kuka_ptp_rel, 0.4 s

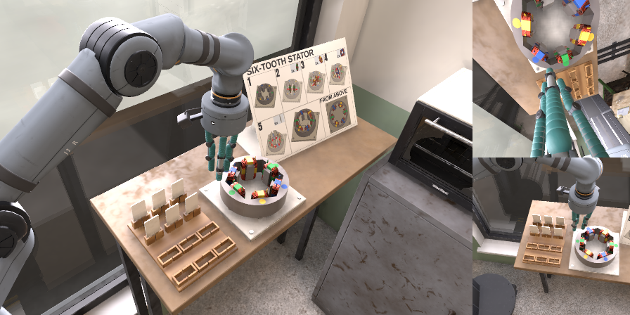R joints -30 42 53 63 -22 79 -38, 648 -8 124, -5 2 -100, 7 -100 -3, 27. Torso joints 916. Base. Camera 125 -336 727, 65 35 -67, 52 -85 6

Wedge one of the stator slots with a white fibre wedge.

PTP_REL {A1 -11.95, A2 14.30, A3 -8.70, A4 18.67, A5 2.68, A6 -7.57, A7 13.60}
GRIP(26.8)
